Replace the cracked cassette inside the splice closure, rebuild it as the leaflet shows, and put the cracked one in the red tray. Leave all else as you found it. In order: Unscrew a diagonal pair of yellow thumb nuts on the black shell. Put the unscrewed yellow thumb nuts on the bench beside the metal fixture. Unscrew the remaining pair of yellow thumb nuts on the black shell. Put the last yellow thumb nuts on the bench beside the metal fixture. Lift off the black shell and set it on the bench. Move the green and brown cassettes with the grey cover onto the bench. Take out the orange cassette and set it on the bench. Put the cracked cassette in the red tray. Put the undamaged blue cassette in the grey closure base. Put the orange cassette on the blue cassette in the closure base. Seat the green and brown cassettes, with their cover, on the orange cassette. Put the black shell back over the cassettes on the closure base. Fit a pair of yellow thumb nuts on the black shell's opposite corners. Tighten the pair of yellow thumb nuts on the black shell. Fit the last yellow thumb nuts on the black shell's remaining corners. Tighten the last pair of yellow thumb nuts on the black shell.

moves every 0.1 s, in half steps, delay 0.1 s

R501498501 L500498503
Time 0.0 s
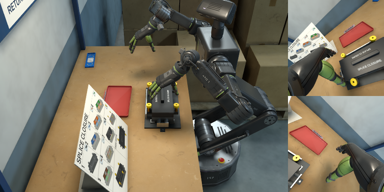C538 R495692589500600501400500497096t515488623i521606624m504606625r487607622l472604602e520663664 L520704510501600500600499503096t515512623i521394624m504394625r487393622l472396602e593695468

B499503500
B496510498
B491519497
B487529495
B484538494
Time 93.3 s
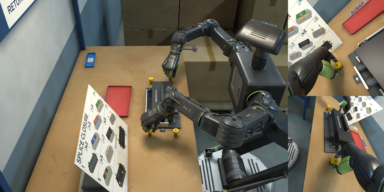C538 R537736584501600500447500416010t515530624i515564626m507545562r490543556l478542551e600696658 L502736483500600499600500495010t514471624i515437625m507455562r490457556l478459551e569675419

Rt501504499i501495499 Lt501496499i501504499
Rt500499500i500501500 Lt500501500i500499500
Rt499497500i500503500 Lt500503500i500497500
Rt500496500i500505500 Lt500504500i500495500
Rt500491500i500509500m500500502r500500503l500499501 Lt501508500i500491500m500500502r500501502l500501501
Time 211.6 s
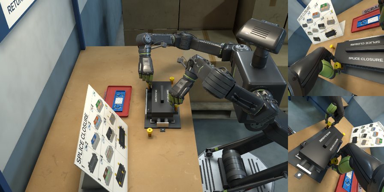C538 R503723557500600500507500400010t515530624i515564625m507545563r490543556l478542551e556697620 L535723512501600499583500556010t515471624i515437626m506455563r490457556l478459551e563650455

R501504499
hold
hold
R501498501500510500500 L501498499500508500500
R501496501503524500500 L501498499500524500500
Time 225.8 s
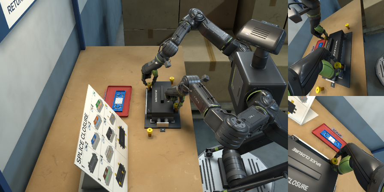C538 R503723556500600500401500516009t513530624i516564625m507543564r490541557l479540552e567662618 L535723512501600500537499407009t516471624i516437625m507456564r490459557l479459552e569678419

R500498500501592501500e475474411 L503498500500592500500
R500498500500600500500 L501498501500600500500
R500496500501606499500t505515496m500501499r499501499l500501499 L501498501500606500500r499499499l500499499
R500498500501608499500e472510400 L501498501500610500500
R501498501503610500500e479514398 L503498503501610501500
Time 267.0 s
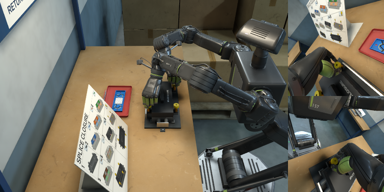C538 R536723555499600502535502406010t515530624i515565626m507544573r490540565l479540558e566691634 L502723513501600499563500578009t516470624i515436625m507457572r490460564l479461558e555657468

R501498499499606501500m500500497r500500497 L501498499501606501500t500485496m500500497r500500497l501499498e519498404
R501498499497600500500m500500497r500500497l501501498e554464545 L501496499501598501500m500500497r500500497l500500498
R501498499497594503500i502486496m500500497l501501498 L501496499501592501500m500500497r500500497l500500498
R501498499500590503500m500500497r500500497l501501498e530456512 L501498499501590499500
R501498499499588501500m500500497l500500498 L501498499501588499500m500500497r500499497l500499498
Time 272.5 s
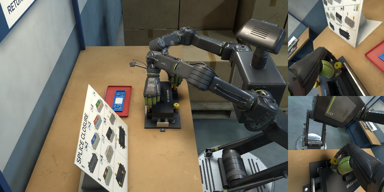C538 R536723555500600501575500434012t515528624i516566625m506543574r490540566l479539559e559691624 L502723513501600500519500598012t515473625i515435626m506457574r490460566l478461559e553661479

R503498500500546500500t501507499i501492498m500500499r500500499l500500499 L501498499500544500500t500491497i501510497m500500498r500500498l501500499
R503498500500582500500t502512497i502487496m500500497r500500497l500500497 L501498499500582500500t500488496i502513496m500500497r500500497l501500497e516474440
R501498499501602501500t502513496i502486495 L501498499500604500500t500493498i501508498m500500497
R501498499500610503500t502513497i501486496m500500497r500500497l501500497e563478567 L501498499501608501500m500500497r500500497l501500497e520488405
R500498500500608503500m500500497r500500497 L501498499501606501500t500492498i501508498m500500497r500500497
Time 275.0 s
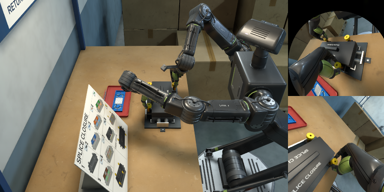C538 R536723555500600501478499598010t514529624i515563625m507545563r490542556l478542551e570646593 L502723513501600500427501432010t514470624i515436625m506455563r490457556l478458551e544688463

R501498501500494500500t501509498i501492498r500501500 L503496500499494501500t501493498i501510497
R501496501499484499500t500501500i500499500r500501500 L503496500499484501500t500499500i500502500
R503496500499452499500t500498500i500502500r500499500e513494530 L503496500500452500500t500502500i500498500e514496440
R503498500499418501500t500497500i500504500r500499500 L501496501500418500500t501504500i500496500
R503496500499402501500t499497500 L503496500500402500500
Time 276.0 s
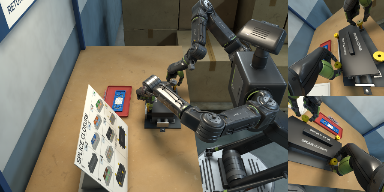C538 R536723555501600501400501508017t514525624i515569626m507544568r490540559l478540553e578652624 L502723513501600499543499410016t514475624i515431625m506456564r490458556l478458551e557679432

R501498501499418499500m499500505 L503496500501418501500t501501500m500500506r500500505l500502504e527434501
R501500501500418500500m500500502r500500504l500500502e522552566 L501498501501418499500m500500502r500501503l501502506
R501498501500416500500m500500502l500500502 L501498501501416499500m500500502r500500502
R501498501499418499500m500500502r500500502 L501498501500416500500m500500502l501500504
R501498499499418499500l500500502e492568534 L501496501500416500500r500499503l500500502
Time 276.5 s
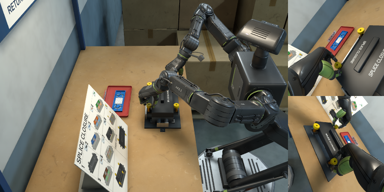C538 R536723555501600501424501435017t515525624i515569626m506543573r490540565l478539558e583667641 L502723513501600500594499466017t515476624i515431626m506456570r490459562l479461558e562663438

R501498499499414499500e472588523 L500496500500414500500m500500502r500500502
R501500501499410499500e462592507 L501498499500412500500m500500502r500500502
R501500501499406499500l501500501 L501498499500406500500m500500502
R503500500500402500500 L503498500499402499500m500500502r500501501e484482596
R503498497499400501500 L503498500499400499500e471508589
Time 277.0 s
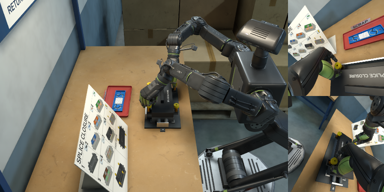C538 R536723555501600501499501400017t515525624i515569626m506543574r490540566l479539560e573685640 L502723513500600500587500549017t515476624i515431626m507456573r490459565l478461559e559654459

R503498497500400500500 L503498500501400499500m500500502r500501501e464532577
R501498499500400500500 L504500499501400499500
R501498499500400500500 L504500499500400497500e480526584
R503498497500426500500 L506500500500426497500
R503498497501466501500 L506498500499468499500
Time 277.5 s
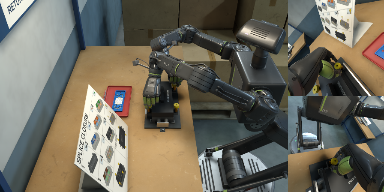C538 R536723555501600500572499431017t515525624i515569626m506543574r490540566l479539560e561689627 L502723513500600500523500597017t515476624i515431626m507456574r490460566l478461559e553660476

hold
L503498500500500500500
hold
hold
hold
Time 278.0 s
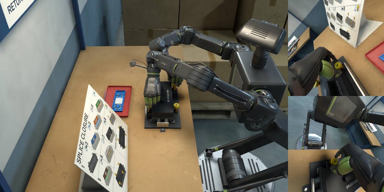C538 R536723555500600500578500437017t515525624i515569626m506543574r490540566l479539560e559689624 L502723513500600499516501599017t515476624i515431626m507456574r490460566l478461559e552662479

R501498499501502499500t501505500i500494500 L501498499500502500500t500494500i500506500
R501498499501506499500 L501498499500506500500t500490500
R501500499500512500500t500505500i500494500 L501498499500510500500t500494500i500506500
R501500499500522500500t500504500i500499500 L503498497500522500500t500499499i500503499
R501498499501556501500t500504499i500494498m500500499 L501500496500556500500t500494498i501509497m500500498r500499499l501500499e512480459
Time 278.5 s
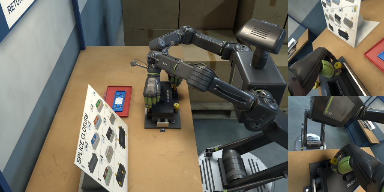C538 R536723555501600501571500430011t514529625i515565626m506543574r490540566l479539560e560690626 L502723513501600499525501597012t516472625i515434626m507456574r490460566l478461559e553661477

R500498497501590501500t502509497i502488496m500500497r500500497l500500498e549486565 L500500497501590501500t500488497i502514496m500500497r500500497l501500497
R503498497500606503500t502513496i502483495 L503498497501606501500t500486496i502513496m500500497
R501498499500610503500m500500497r500500497l501500497 L503496497500608500500t500485496m500500497r500500497l501500497e520494402
R501498499499606501500m500500497r500500497e558466549 L501498499500606500500i502513496m500500497r500500497l501500497
R501498499499602501500m500500497l501500498e557436531 L501498499501602501500t498486496m500500497
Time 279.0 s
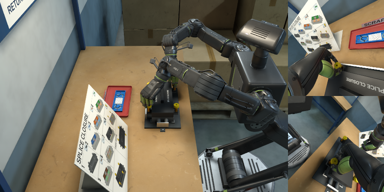C538 R536723555501600501486501401009t515529624i515564625m506543570r490540562l479539557e575684641 L502723513501600499593499538010t517471624i515437625m507456570r491460562l480461555e558657455

R501498499499596501500m500500497r500500497l500500498e552412509 L503498497501594501500m500500497r499500497l500500498
R500498500499586501500i502486496m500500497l500500498e540418494 L501498496501586501500
R500498500501582501500t502514496m500500497r500501497l500500498 L500498497500584500500i502514496m500500497r500499497l500499498
R501498499501584501500 L500498497500584500500
R501498499499584501500m500500497r500501497l500501498 L500498497503582500500m500500497r500499498
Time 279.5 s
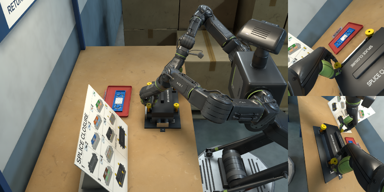C538 R536723555501600501418501443009t515529624i515563625m506543566r490541559l479539554e583664639 L502723513501600499590499457010t516471624i515437625m507456566r491460558l479460552e560667436

R500498500499586501500e488442444 L500498497503584500500m500500497l500499499
R500498500500586500500 L500498497500584500500
R501498499501586501500m500501499r499501499l500501499 L500498497500584500500m500499499r500499499
R501498499501590501500e476446407 L499498499501588499500
R501498499500592500500 L499498499501592499500t498487496r500499499l500499499
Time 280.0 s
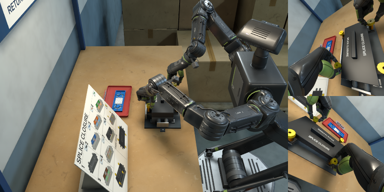C538 R536723555500600500402500520010t515529624i515563625m507544563r490542556l478541552e578650620 L502723513500600499532499405010t516471624i515437625m507455563r490459557l479459551e556682434

R501498499500598500500e476464398 L500498497501600499500
R501498501501606499500 L500498500501606499500
R503500500501610499500 L500498500501610499500r499499499
R503500500500610500500e479500415 L500498500500610500500
R503498500500582500500 L501498501500582500500
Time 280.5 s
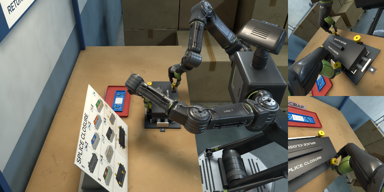C538 R536723555500600501462499593010t514529624i515563625m507544563r490542556l478541551e572644595 L502723513500600500439500421009t517470624i515436626m507455563r490458556l478458551e545689457

R503498500500538500500 L504496501499538499500
hold
hold
hold
L501498501
R501498499499498499500t502510497i501491497r500501500 L501498501500498500500t499491498i502511497
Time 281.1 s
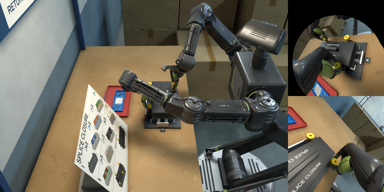C538 R536723555500600501478499598010t514529624i515563625m507544563r490542556l478541551e571645592 L502723513501600500427500432010t516470624i515436626m507455563r490457556l478458551e544688464

R501498499499494499500t500503499i500497499r500501500 L501496501500494500500t500497499i501503499
R503496500499480499500t500498500i500501500r500499500 L501496501501480501500t500501500i500499500e504492473
R501496501499444499500t500496500i500503500r500499500 L501496501500444503500t500503500i500497500
R501498501500408500500t500495500i500504500 L501496501499408501500t499503500i499496500
R503498500500394500500e521504582 L503498500500392500500e540494388
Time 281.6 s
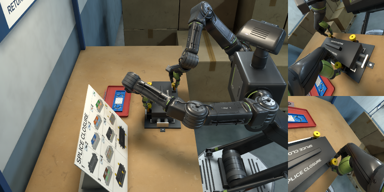C538 R536723555501600500442500581015t514525624i515566626m507544563r490542556l478541551e573645600 L502723513500600499459499409015t516474624i515433626m507455563r490457556l478458551e547688450

R503498500500392500500t500499500i500503500m500499504r500499502l500499502 L503498500503390500500t500501500i500498500r500500501
R503498500500398500500m500499507r500499506l500499503 L501496501503396500500m500501505r500503503l500501501e546470425
R501498501499404499500m500499507 L501498501501402501500t500501500m500502507r500502506l501502505e543448450
R501498501499410499500m500500503l501499505 L501498501501410501500m499502508r500501504l500502504
R503500503500414500500t501501501m500500502r500500502e525552586 L501496501501414501500m499500506r500500506l501501506
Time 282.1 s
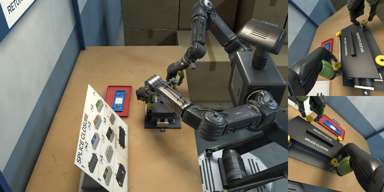C538 R536723554501600501400501500017t514524624i515570626m507543570r490540562l478540555e579653626 L502723513500600499550499413016t515475624i515431626m507457570r490460561l478460554e558677432

R501500501500416500500m500500502r500500502l501499504 L501498501503414500500r500499504e521436510
R501498501499416499500t501500500r500500502 L504498501501416499500l501501504
R501498501499416499500m500500502r500500502 L503496500500416500500m500500502r500500502l500500502
R501498501497416500500m500500502r500500502l500500501 L500498500500416500500l500500501
R501498499497418500500e485574527 L500498500500418500500m500500501e495454562
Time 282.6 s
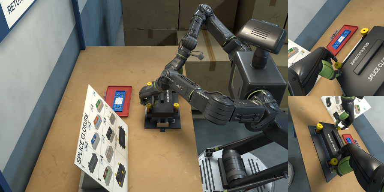C538 R536723555501600501430501429017t515524624i515570626m507543573r490540565l479539559e583668641 L502723513500600500597500475017t515475624i515430626m506457574r490459565l479461559e561663439

R501498499499418499500m500501502e466592514 L501498501500416500500
R501500501501410499500e453598499 L501496501500408500500
R501500501500400500500 L503498500501400499500
R503500500499394499500 L503498500501394499500
R503498497499390499500 L503498497500390497500
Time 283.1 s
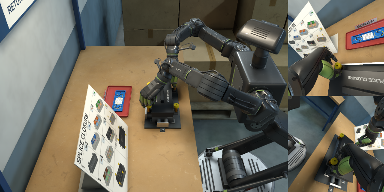C538 R536723555501600501510501400018t515524624i515570626m507544574r490540566l479539560e571688639 L502723513500600501581500559017t515475624i515430626m506457574r490460566l479461559e558655461

R503498497500390500500 L504500499500390497500
R503498497500394500500e443510424 L504500499500394497500
R503498497500426500500 L506500500500428497500
L506498500500470500500
R503498497501494501500 L504498499500494500500
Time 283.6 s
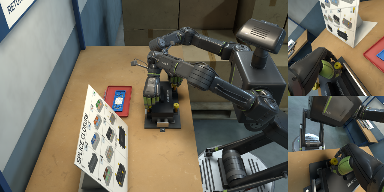C538 R536723555501600499574498433018t515524624i515570626m507544574r490540566l479539560e559692625 L502723513500600500521500598017t515475624i515430626m506457574r490460566l479461559e553660478

hold
L503500500
R500498500
hold
R501498499501502501500t500509500i500494500 L501498499500502500500t500492500i500506499
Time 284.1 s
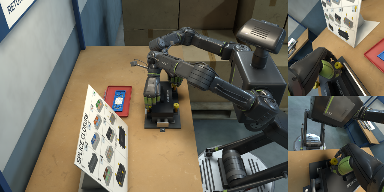C538 R536723555501600500575499434018t515524624i515570626m507544574r490540566l479539560e559692624 L502723513500600500520500598017t515475624i515430626m506457574r490460566l479461559e553660479

Rt500510500 Lt500490500
R501498499501506501500t500504500i500494500 L500498497500506500500t500496500i500506500
R503498497501512501500i500496499 L500498497500512500500t500501500i500499500
R503498497501532501500t501506498i501491498m500500498r500500499l500500499 L501498496500532500500t500496499i500505499m500500499
R501498499501568501500t501513496i502487496m500500497r500500497l501500497e536490549 L500498497500568500500t501489497i501509497m500500497r500500497l500500498
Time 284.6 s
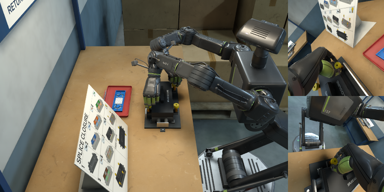C538 R536723555500600501565501424012t515528625i515565626m507544574r490540566l478539560e561691627 L502723513500600500533500595011t515472625i515435625m506457574r490460566l479461559e554659476

R501498499500598503500t502516495i502486495m500500497 L501498499500596500500t501484495i502513496l501500497e520476425
R501498499499610501500i502485495m500500497r500500497l501501497 L503496497500608500500m500500497r500500497
R500498500499608501500m500500497r500500497l501501497 L501496499500608500500m500500497r500500497l501499497
R501498499499602501500t504514496m500500497e553462540 L500498497501602501500t500485496m500500497e519512404
R501498499499596501500m500500497r500500497l500500498 L500498497501594501500m500500497r500500497l500500498
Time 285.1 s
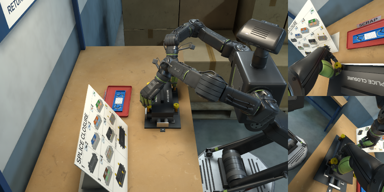C538 R536723555501600502476502403009t514530624i515564625m507544569r490540561l479540555e575684642 L502723513501600499596499528009t516470624i516436625m506457569r490460561l479460555e559657452

R501498499499590501500 L500496497501590501500m500500497r500499497l500500498
R500498500500588503500m500500497r500501497l500500498e516454496 L500498497501590501500
R501496499500582503500 L500498497501582501500i502513497m500500497r500499497l500499498
R501496499499568501500i502486496m500500497r500501498l500501498 L500496497500566500500e505534460
R500498500499558501500 L499496499501556499500
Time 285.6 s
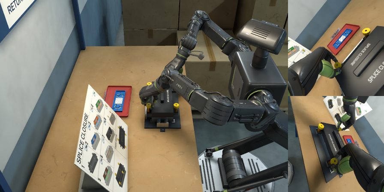C538 R536723555500600501416501446010t514529624i515564625m507544565r490541557l479540552e579673641 L502723513500600499589499454009t517470624i516435625m506456565r490459557l478459552e561667435

R500498500500556500500m500501498r500501499 L500498500501554499500t498486496i502513496m500499498r500499499l500499499
R501498499500554500500 L500498500503554500500
R501498499500552500500r499501499l500501499e481464459 L500498500503554500500
R500496500501546501500 L499498499500546500500
R500498500501534501500 L499498499500532500500t495486496r499499499
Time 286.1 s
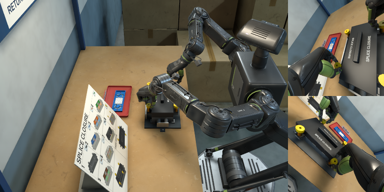C538 R536723555500600501400500492010t513529624i515563625m507545563r490542556l478542551e574665632 L502723513500600499557499418009t520470624i516436625m506455563r490458556l478458551e559676432

R500498500500522500500 L499498499500522500500
R501498501500518500500t506515496r500501500 L499498499500518500500
R501498501500518500500 L500498500500518500500t492487496
R501498499500518500500 L499498499501518499500e494506506
R500498500500518500500t508516496i502488497 L499498499501518499500
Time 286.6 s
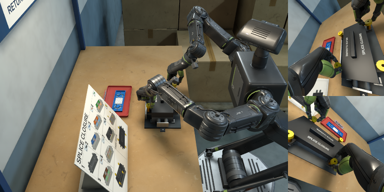C538 R536723555500600501401500511010t512529624i515563625m507545563r490543556l478542551e572663627 L502723513500600500540500408008t520469624i516436625m506455563r489457556l478458551e557680432

R500498500500518500500 L499498499500518500500
R501498499500518500500 L497498500500516500500
R501498499500518500500 L497498500500516500500t491487496i502513496
R501498499500518500500 L497498500500518500500
R500498500500518500500 L497498500500518500500t490487496
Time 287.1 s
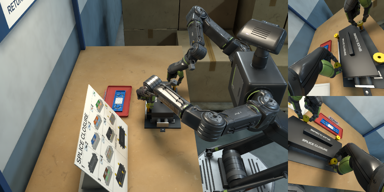C538 R536723555500600501404500527009t512530624i516563626m507545563r490543556l478542551e570661622 L502723513500600500525500403009t520470624i516436625m506455563r489457556l478458551e555682434

R500498500500494500500t510515496 L500498500500494500500
hold
hold
hold
L499498499
L500498500
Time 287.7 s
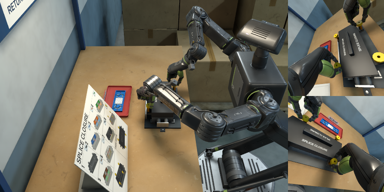C538 R536723555500600501403500524010t513529624i516563626m507545563r490543556l478542551e570661623 L503723513500600500527500404009t519470625i516436625m506455563r489457556l478458551e556682434

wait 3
Rt507511497i500492497 Lt494491497i502509497
Rt502503499i500498499 Lt498497499i500503499
Rt500499500i500501500 Lt500501500i500499500
Rt500497500i500503500 L499498499t500503500i500497500
Rt500495500i500506500m500500501 Lt498507500i500495500m500500501r500500501
R503498500t502492500i500510500m500499505r500500503l500499501 Lt496510500i500491500m500501505r500501502l500500503
Rt502494500i499507500m499500506r500497506l501498505 Lt496507500i499494500m500502507r500502506l501502505
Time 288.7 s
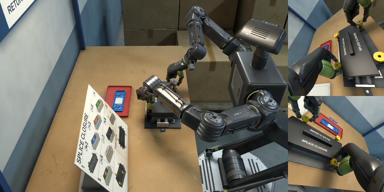C538 R536723555500600501403500524019t513523624i516569625m507545565r490543557l478541551e570661623 L502723513500600500527500404019t518477625i516430625m506456564r490458557l478458552e556682434

Rt502498500m499500506r500499504l500498504 Lt497503500m500501507r500501504l500501503
Rm499500506r500497504l501498504 Lm500500506r501503504l501502505
Rm500499505r500498503l501499505 Lr501502503
R503494500m500500502r500498503l501500504 L501492501m500499503r500501503
R503478500m500500501r500500502 L501474501r500500502l500500502
